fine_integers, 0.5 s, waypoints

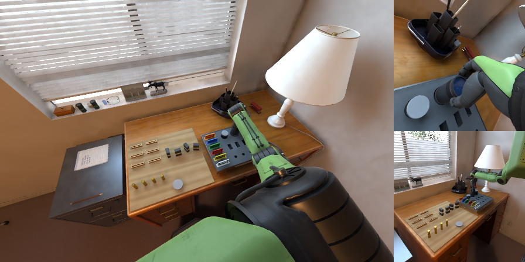R 511 -536 133, -11 -6 -99, 51 -86 0, 49, tips 15 15 125, 24 79 126, 7 79 126, -10 43 56. Base. Head -28 52. Camera 117 -36 812, 54 -29 -79, -47 -88 0
51085,-53639,13271,29923,8278,-1867,4903,1520,1461,12453,2410,7871,12568,658,7857,12560,-991,4251,5589,0,0,0,-4878,9067

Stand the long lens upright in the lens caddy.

51145,-53568,12795,29701,8793,-1927,3450,1589,3394,12141,2301,6926,12454,642,6829,12331,-986,4170,5637,-3,-1,-2,-4854,9068
